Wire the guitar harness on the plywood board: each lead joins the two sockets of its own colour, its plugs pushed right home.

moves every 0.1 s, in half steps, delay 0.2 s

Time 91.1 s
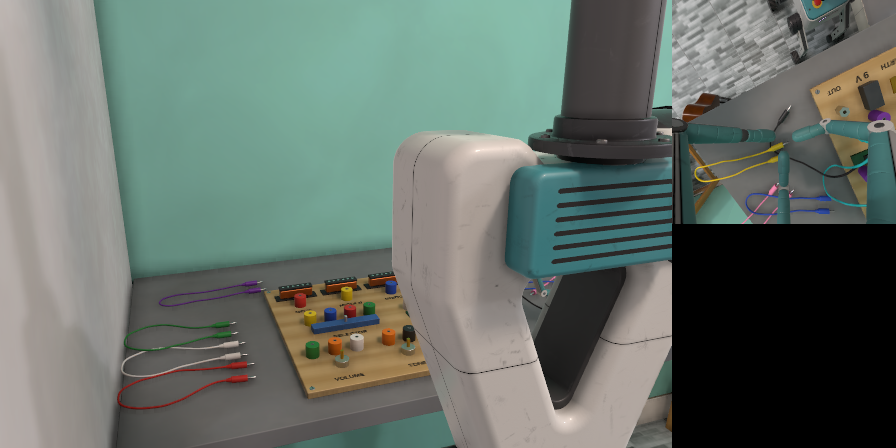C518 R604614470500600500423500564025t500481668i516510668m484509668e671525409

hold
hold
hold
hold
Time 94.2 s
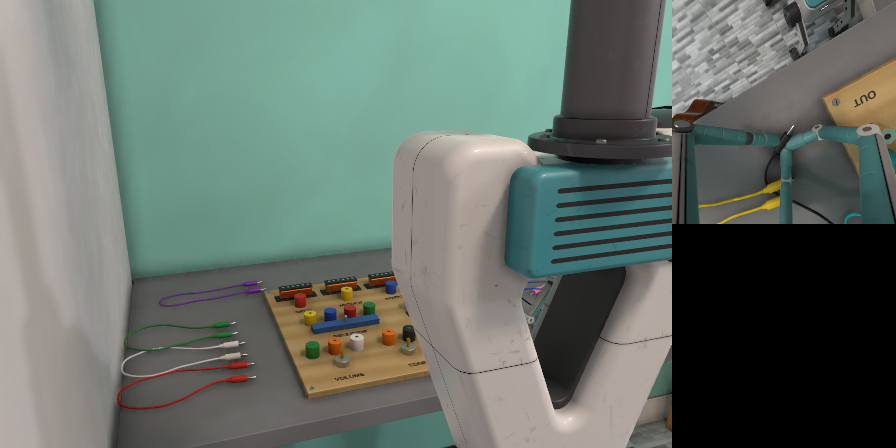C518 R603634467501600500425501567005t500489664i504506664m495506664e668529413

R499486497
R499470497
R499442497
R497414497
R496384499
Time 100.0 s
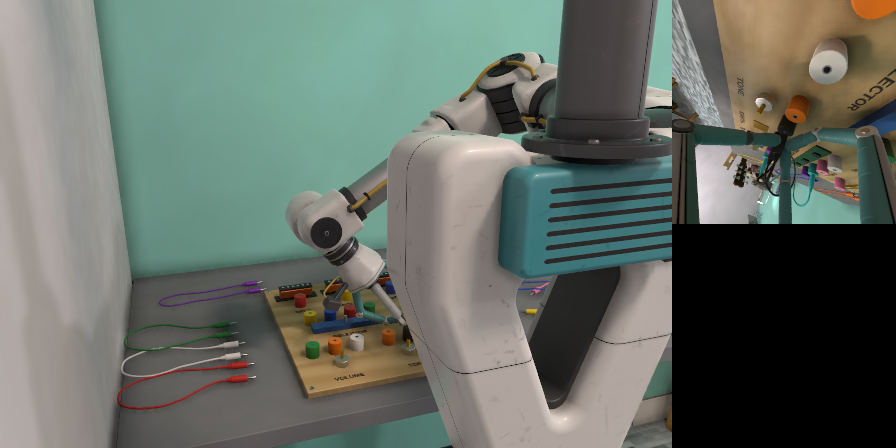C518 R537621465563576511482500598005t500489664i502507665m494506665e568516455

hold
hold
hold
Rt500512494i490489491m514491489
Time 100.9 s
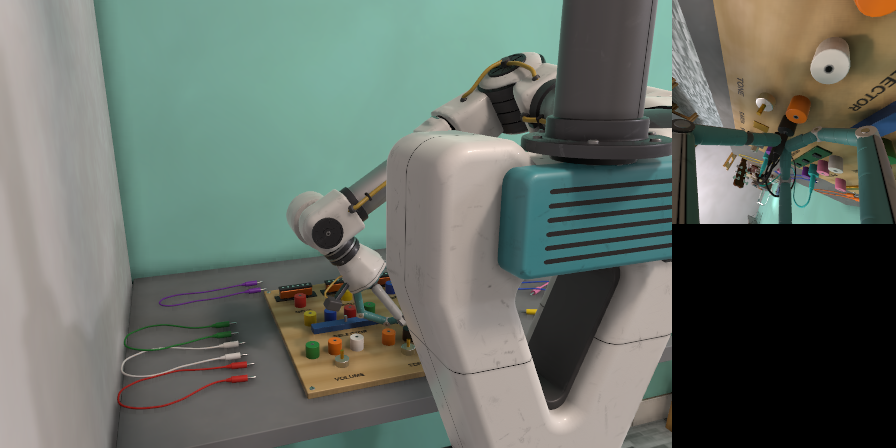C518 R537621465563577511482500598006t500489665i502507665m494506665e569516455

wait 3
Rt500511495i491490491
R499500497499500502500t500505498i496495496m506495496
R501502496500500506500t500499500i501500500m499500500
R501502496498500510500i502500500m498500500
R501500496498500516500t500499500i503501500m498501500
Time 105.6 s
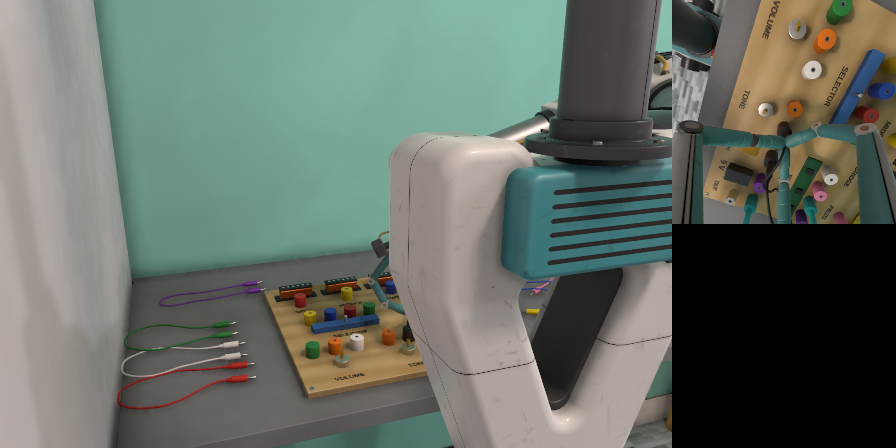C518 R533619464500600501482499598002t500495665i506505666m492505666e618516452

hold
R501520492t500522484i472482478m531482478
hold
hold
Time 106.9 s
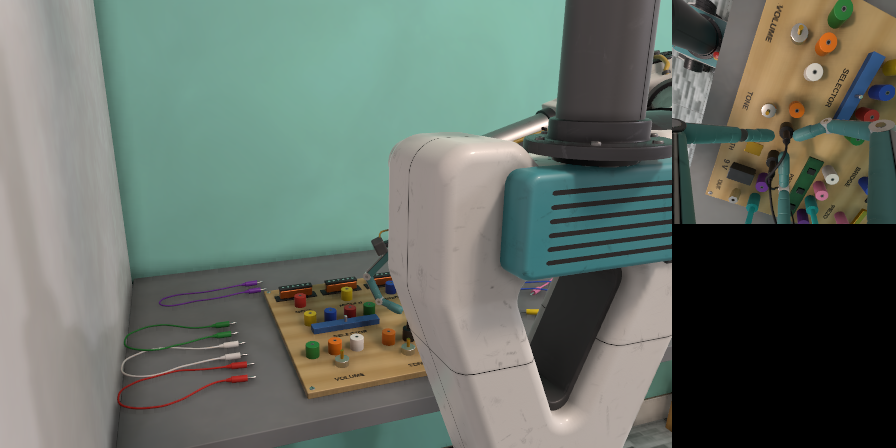C518 R533617463500600500482500598027t500480668i517510668m483510668e619515451

R499420497
R497438497
R498458499
R499476497
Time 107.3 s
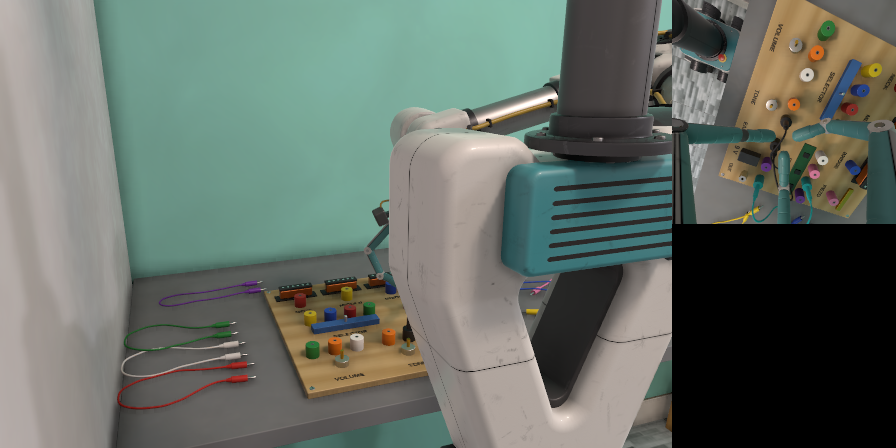C518 R533604463500600500482500598025t500481668i517509668m484510668e620508450

hold
hold
hold
hold
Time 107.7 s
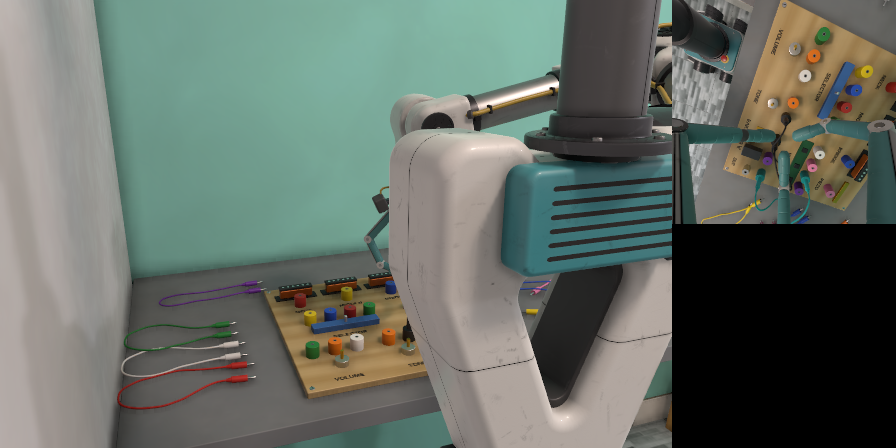C518 R533600463500600500482500598025t500481668i517509668m484510668e621506449

B504498504
B515494514
R497500501 B531488527
B543484536
B546483540
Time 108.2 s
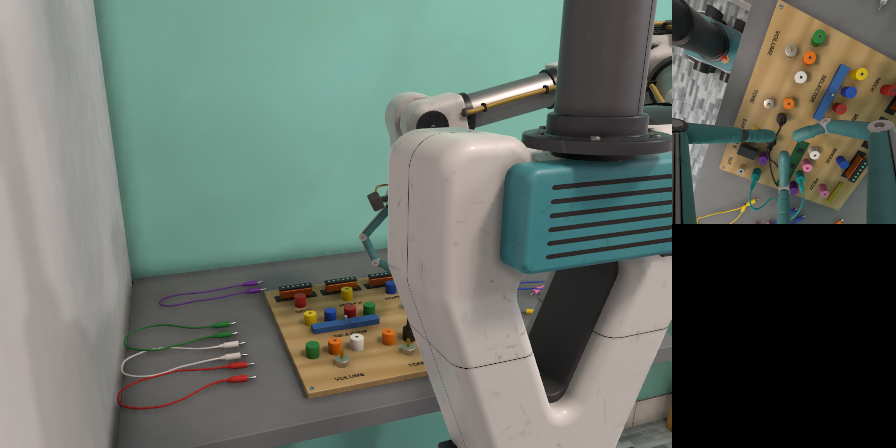C518 R530599466500600501479500598025t500481668i517509668m484510668e619506453

B541485536
B529489526
B514495512
hold
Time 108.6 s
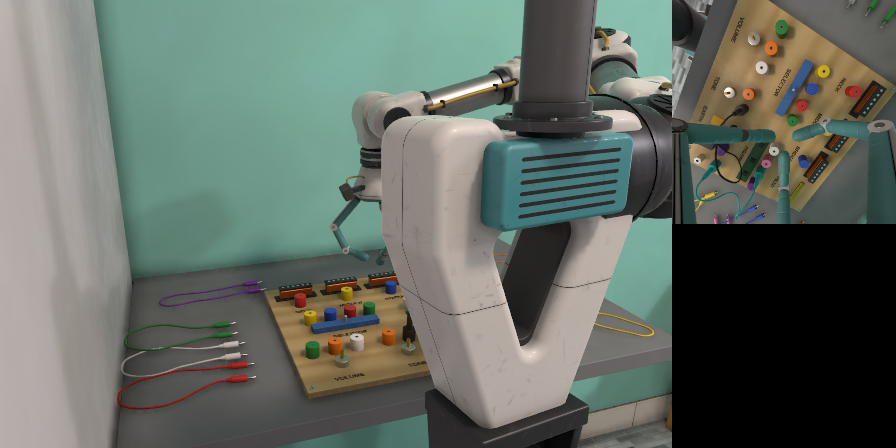C518 R517600485500600500469500595025t500481668i517509668m484510668e607506479

hold
hold
hold
hold
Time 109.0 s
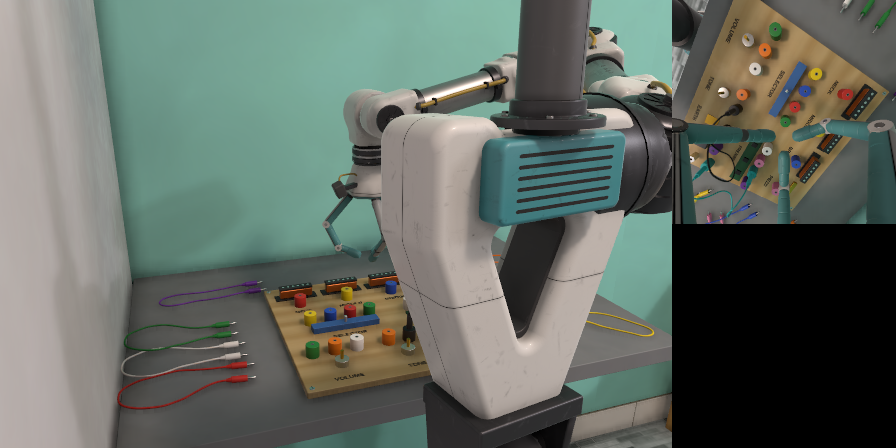C518 R515599485500600500468500595025t500481668i517509668m484510668e603506485

hold
hold
hold
hold
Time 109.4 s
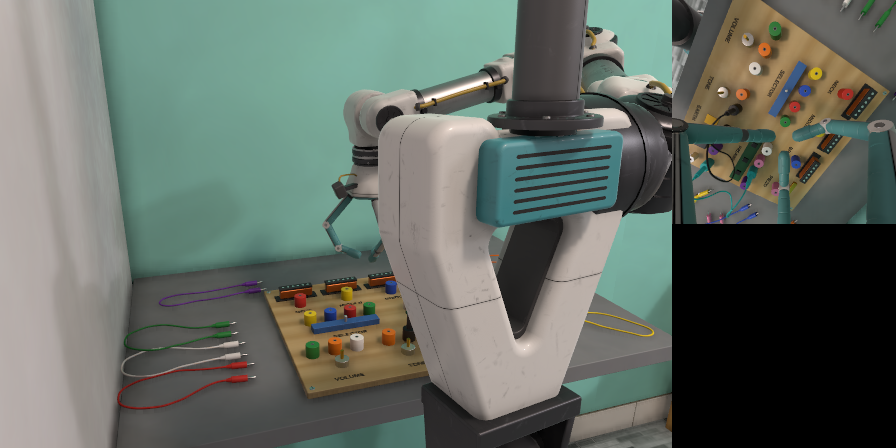C518 R515600485500600500468500595025t500481668i517509668m484510668e604506484

R483498495
R461498495
R421500494500502500500
R385502490
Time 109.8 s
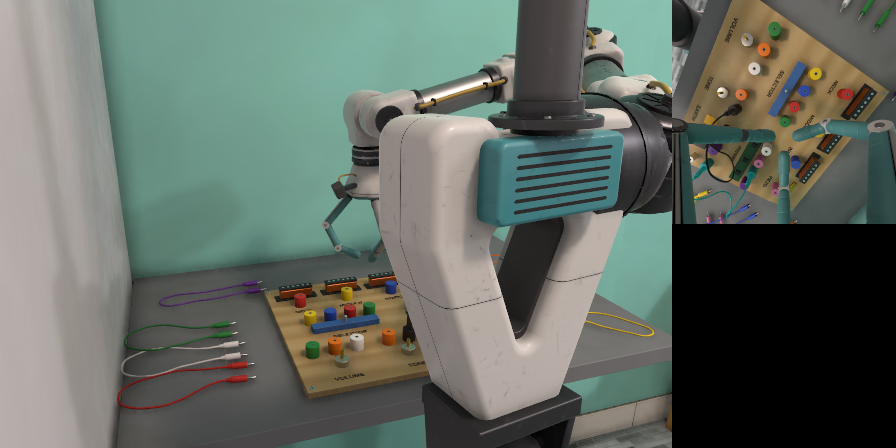C518 R514600485500600500468500595025t500481668i517509668m484510668e604506485

R360502489500504500500e367502509
R352502488e357502501
R349502489502504501500
R350504487
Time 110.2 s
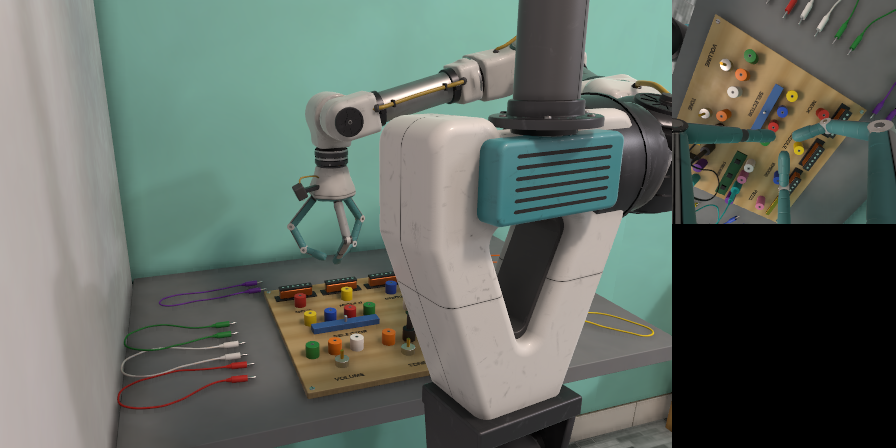C518 R495600485501600500470501595025t500481668i517509668m484510668e587506487

R352508488501502503500
R354514489501502503500e366528470
R358526488501504503500e369536462
R366542489e373544455
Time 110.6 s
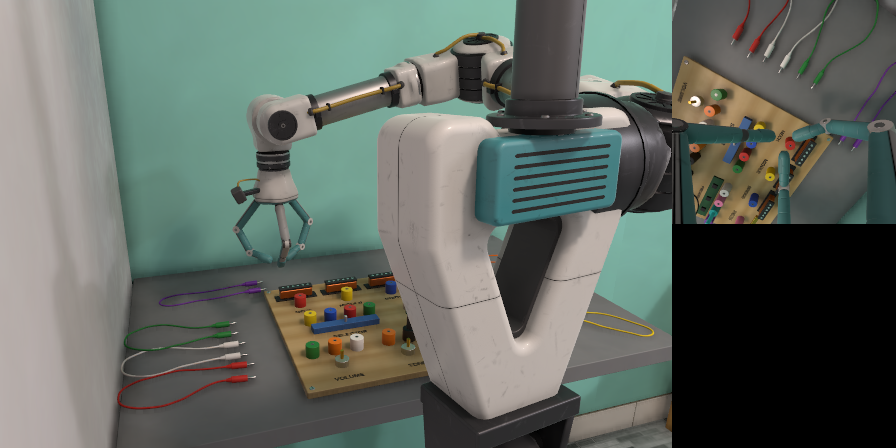C518 R470602483501600500471501596025t500481668i517509668m484510668e562508485

R400566490
R438582494
R474576496
R492556499
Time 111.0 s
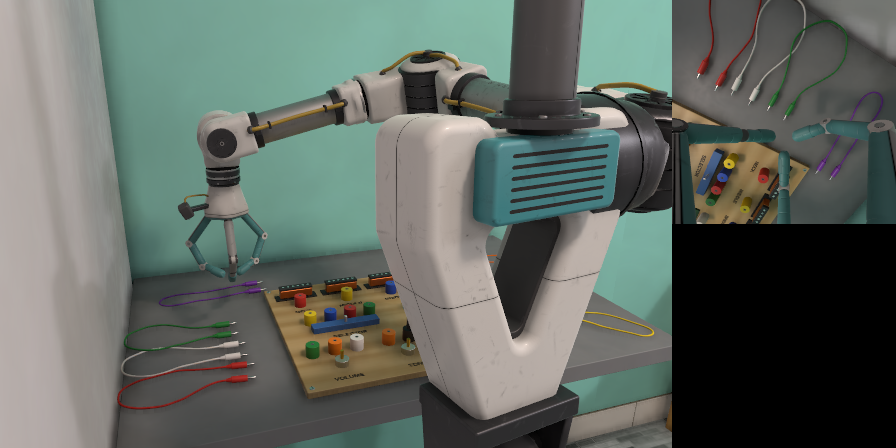C518 R449610482501600500473501596025t500481668i517509668m484510668e540515478

R499530497
R501512498
hold
hold
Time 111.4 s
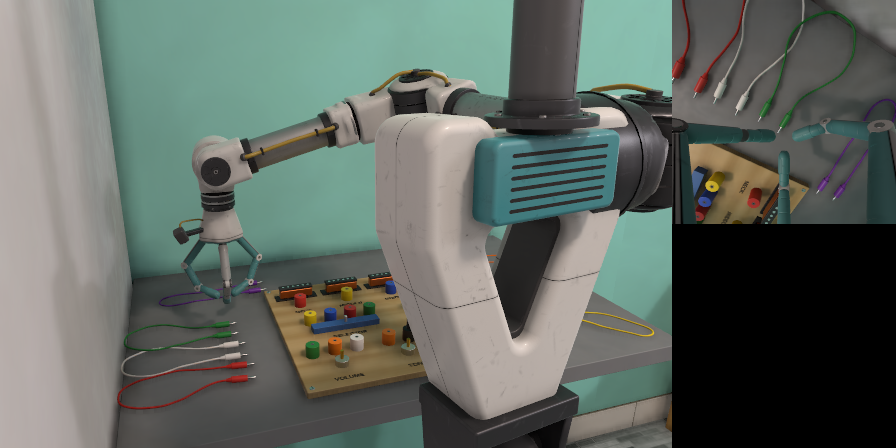C518 R447619482500600500473500596025t500481668i517509668m484510668e536522477

hold
R495510496500502500500
R489524496
R485546494
R485558494e476534486
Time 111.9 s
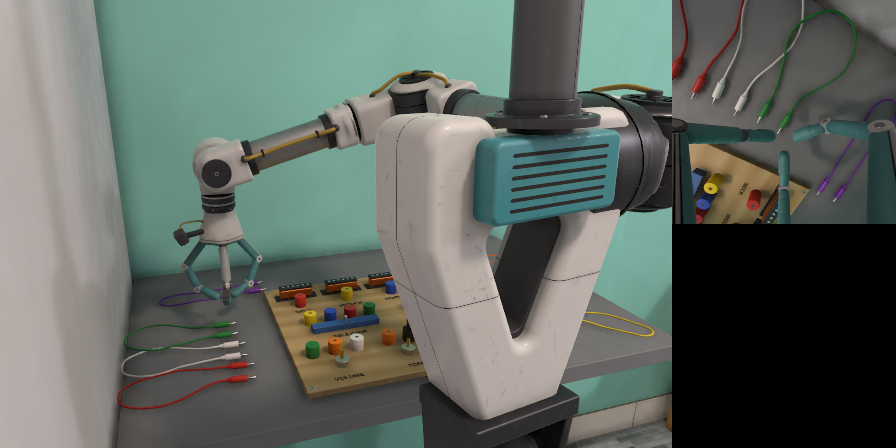C518 R447620482500600500473500596025t500481668i517509668m484510668e536523477

R490558494
R493550495
R497536497
R500524496
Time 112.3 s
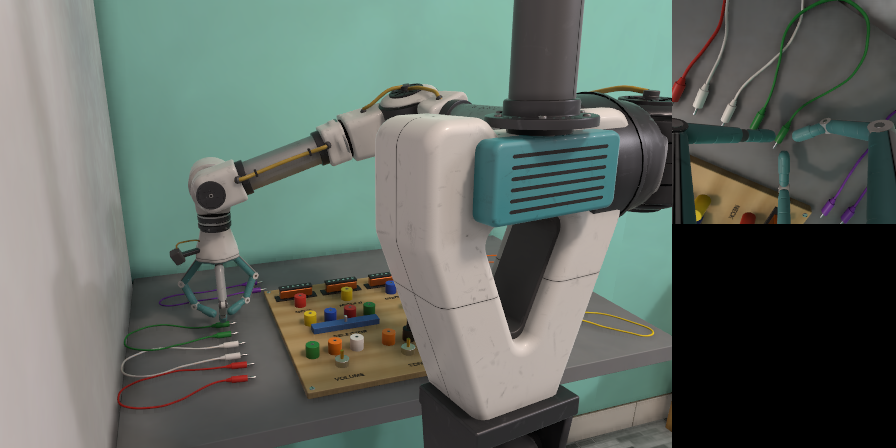C518 R445630482500600500474500596025t500481668i517509668m484510668e533528475

hold
R501504498
hold
hold
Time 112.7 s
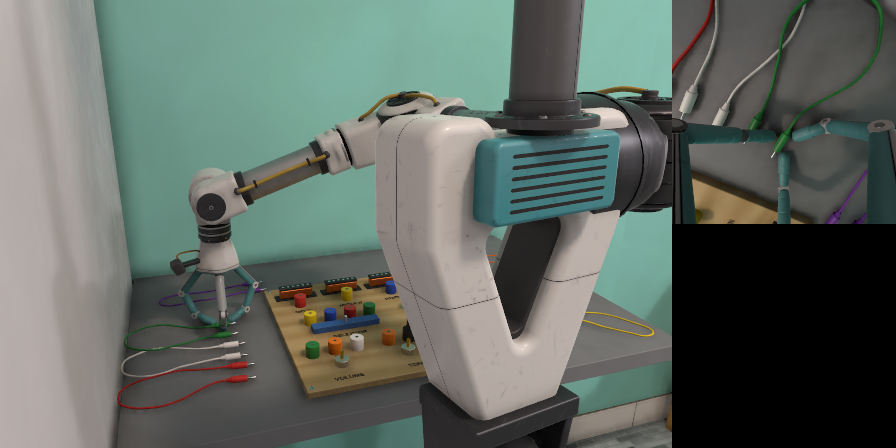C518 R445633481500600500473500596025t500481667i517509668m484510668e532531474

Rt500502501i497499500m503498500
Rt500504501i495497500m505497500
hold
Rt500504501i495497500m505497500
Rt500500501i495497500m505497500
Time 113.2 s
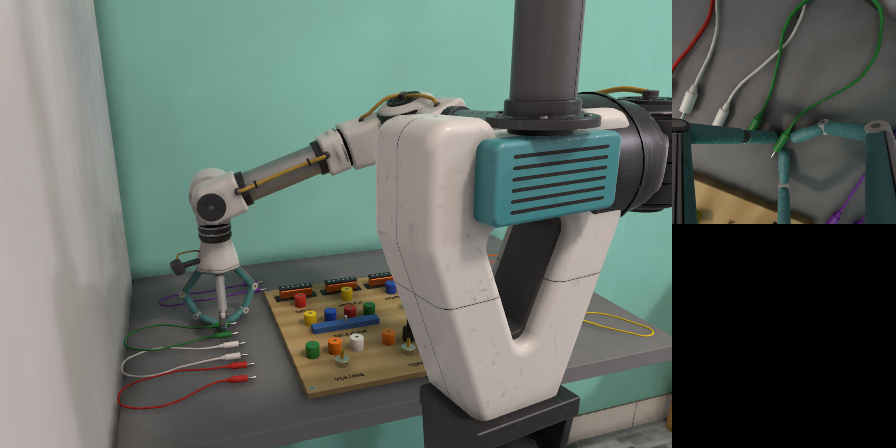C518 R445634481500600500473500596017t500484667i513508668m487507668e532531474

R500502500t500502499i497498498m503498498
Rt500508495i492495494m508495494
Rt500515491i486491489m513491489
Rt500515491i485490489m515490489
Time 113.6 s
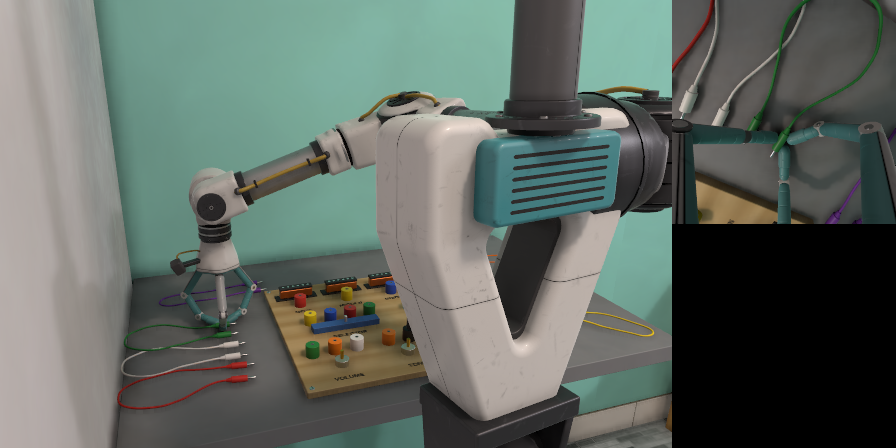C518 R445634481500600500473500596011t500485667i509506667m491506667e532531474

Rt500515491i486490490m514490490
Rt500514492
Rt500514493i488489491
Rm513489491
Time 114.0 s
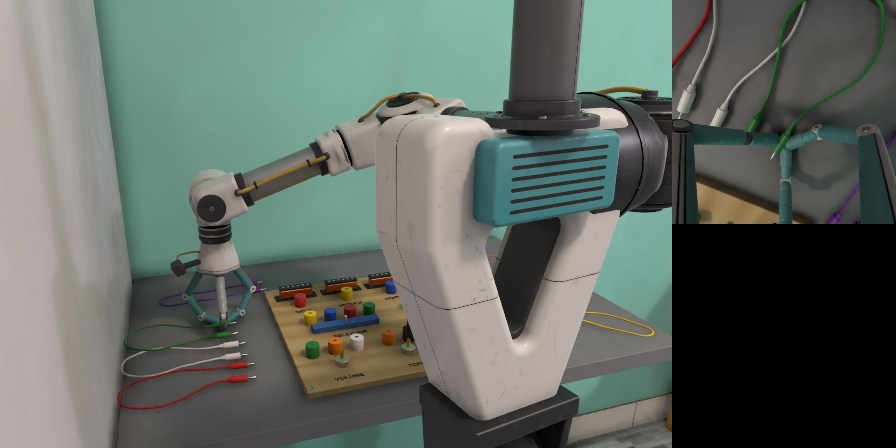C518 R445634482500600500474500596005t500488664i504506665m495506665e532531474

hold
hold
hold
R501486498
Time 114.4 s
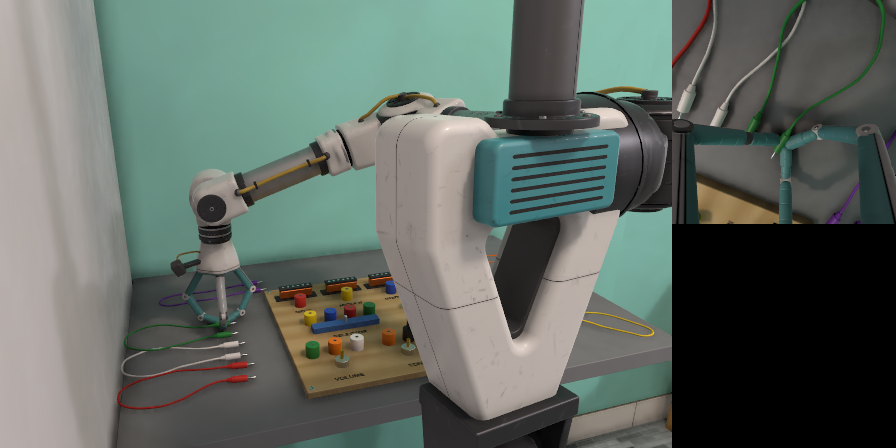C518 R445634482500600500473500596005t500488665i504506665m495506665e532531474

R501472498
R499444497
R500418496
R500386496e513436505
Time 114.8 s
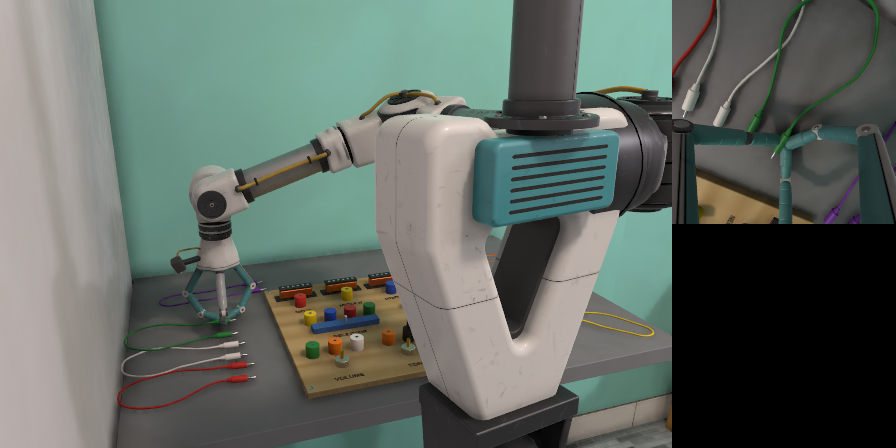C518 R445632482500600500474500596005t500488665i504506665m495506665e532530475

R505368493499500502500e520426508
R521366480496498511500e557424525
R541382463493496523500e601436543
R564412448488492536500e647456557
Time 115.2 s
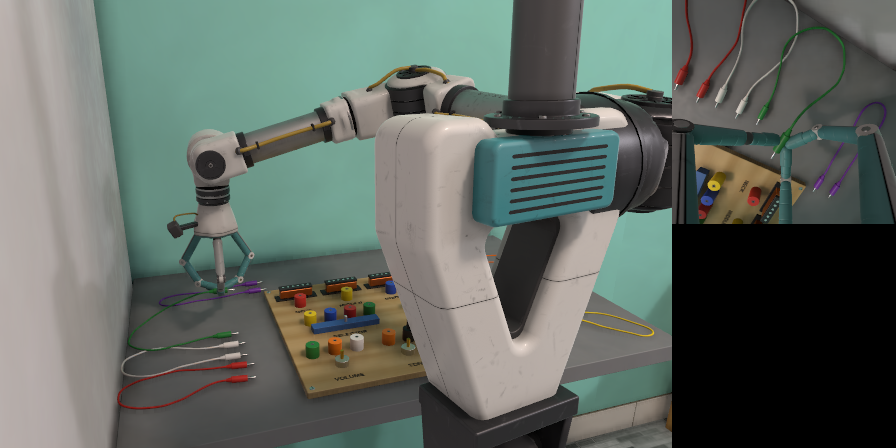C518 R445616482499600500473500596005t500488665i504506665m495506665e535521476

R577438436485490543500
R583462428483490547500
R584476424482490549500
R585486422480488550500i488488490m513488489
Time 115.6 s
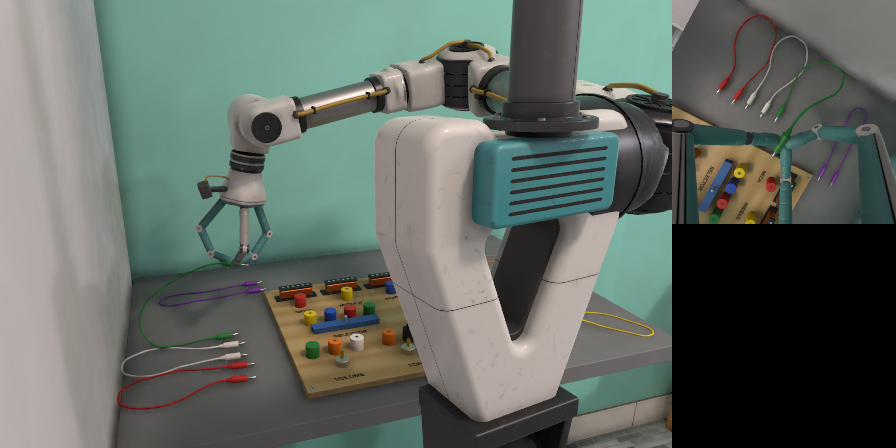C518 R452599474482598495470499595005t500488665i504506665m495506665e556511484

R586494420478488549500
R586502420478488549500e675576493
R583514421479488547500e672582479
R573538430480490544500e646588468
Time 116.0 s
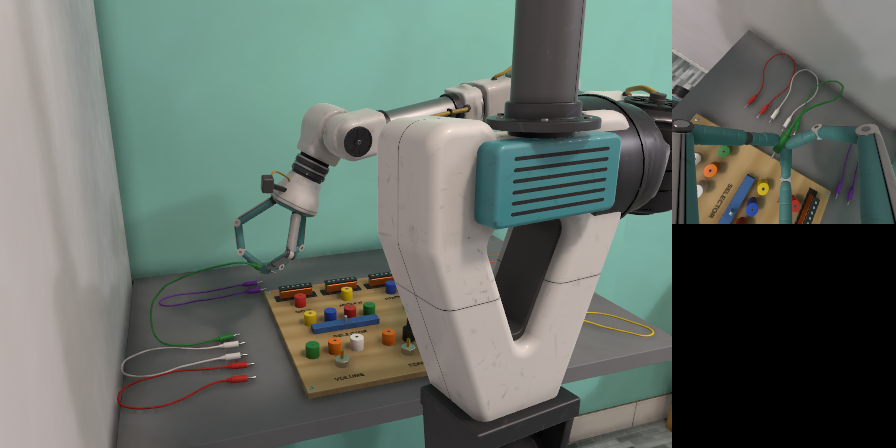C518 R467596459452586482464499593005t500488665i504506665m495506665e587519489

R563566441483490536500
R539592462488494523500
R517602479
R502586490
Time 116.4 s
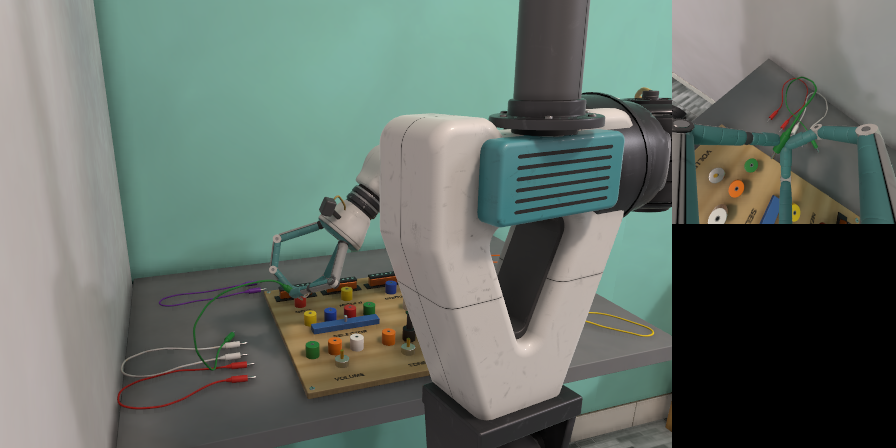C518 R477600449435571471459499591005t500488665i504506665m495506665e612533485

R498562495
R499534497
hold
Rt500513494
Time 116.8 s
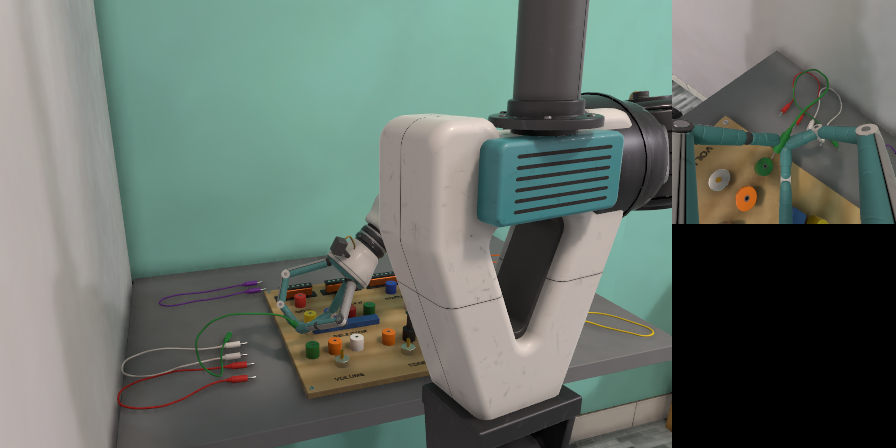C518 R479615446432567468458500591005t500488665i504506665m495506665e616545482

hold
hold
hold
hold
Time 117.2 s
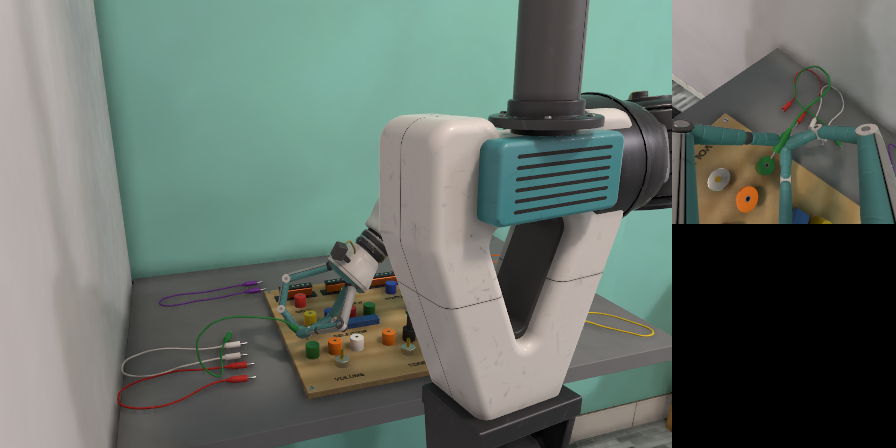C518 R479617446432567469458500591005t500488665i504506665m495505665e616546482

hold
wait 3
R501506498
R501512498501500498500
R504516500
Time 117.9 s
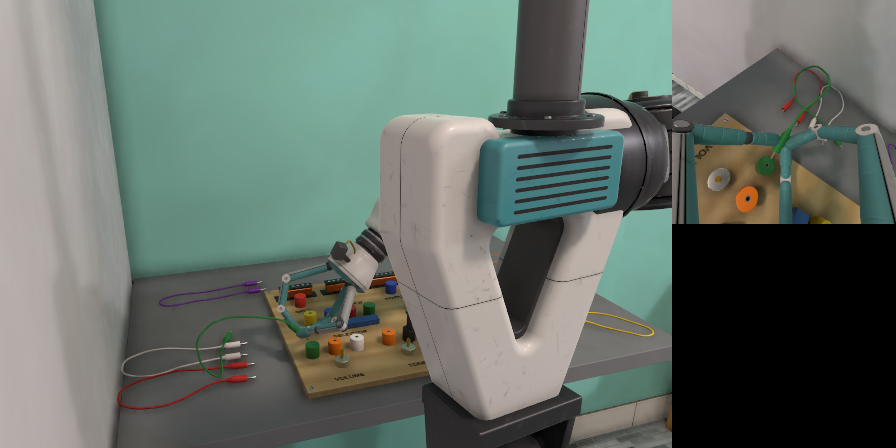C518 R479617446432567469458500591005t500488665i504506665m495505665e616546482

R504512500
R506508500
R506506500
R506508500
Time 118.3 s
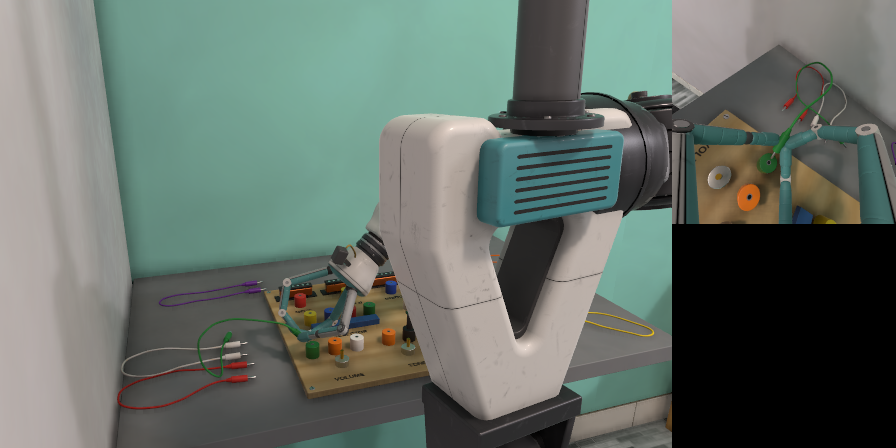C518 R480619447433567469458500591005t500488665i504506665m495505665e616547481

R506508500t500515492i488490491m513490491e507492499
R506504500
R508500501501500498500
R508498501501500496500
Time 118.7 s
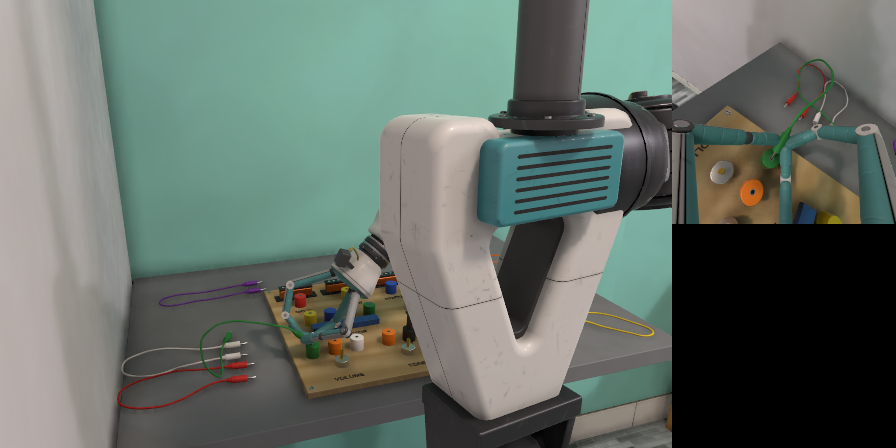C518 R481620447433567469458500591005t500488665i505506665m496505665e617547481

R510498502502500494500
R510496502503500493500
R512496503504500491500
R511496504504500491500i487489490m512489489
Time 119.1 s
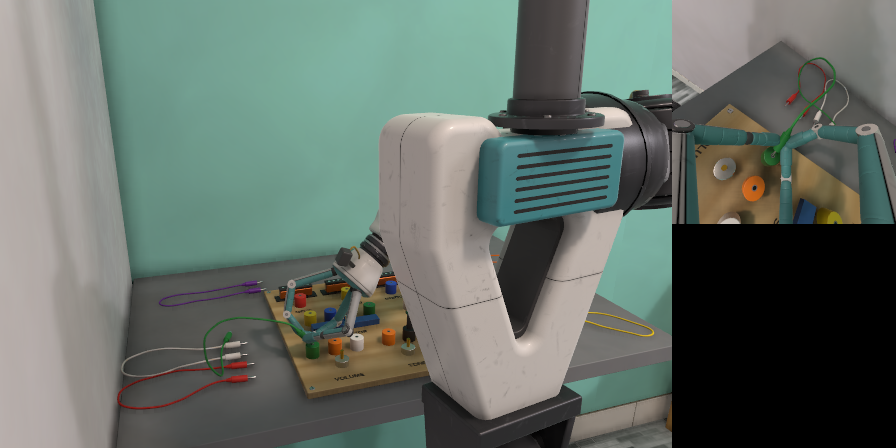C518 R482620447434568469458500591005t500488665i505506665m496506666e617545481

R513498505506500491500
R513498505506500491500
R514500503504500491500
R512500503503500493500
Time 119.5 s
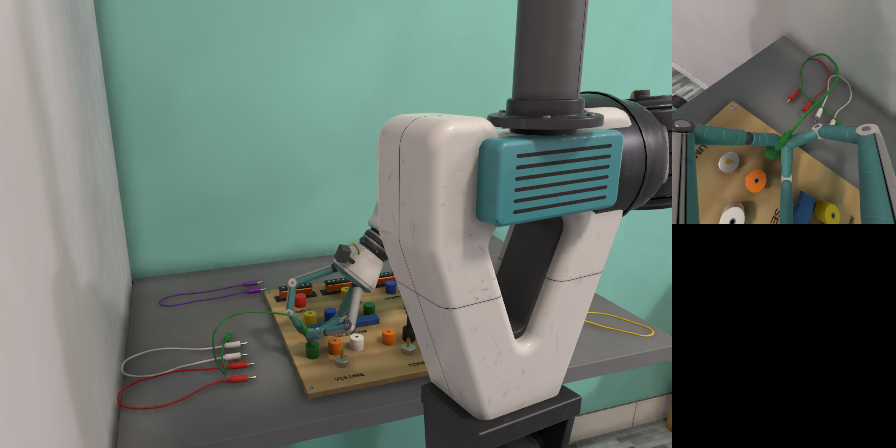C518 R483619448437572471457500591005t500489665i505506666m497506666e616543482

R510502502502500494500
R509504499502500494500
hold
R503506497
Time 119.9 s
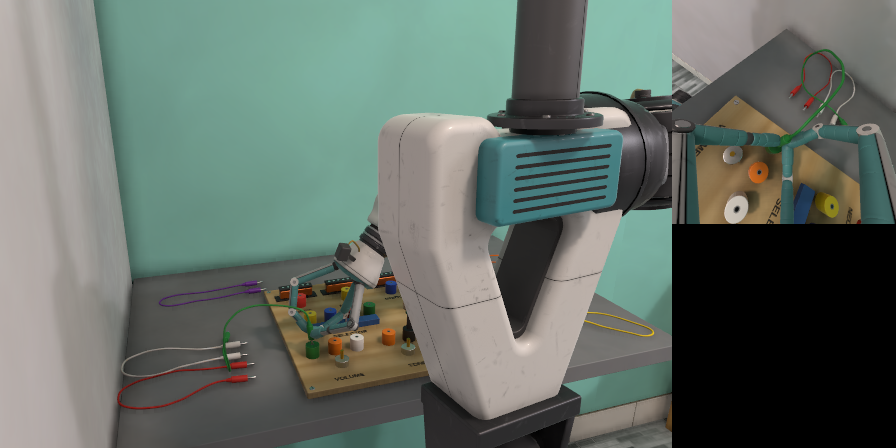C518 R485620449440575472457500590005t500489664i506506666m497507666e616542482

R501508496
R500510496t500512494m511487488
R498510495
R496506494i486489489m511488489
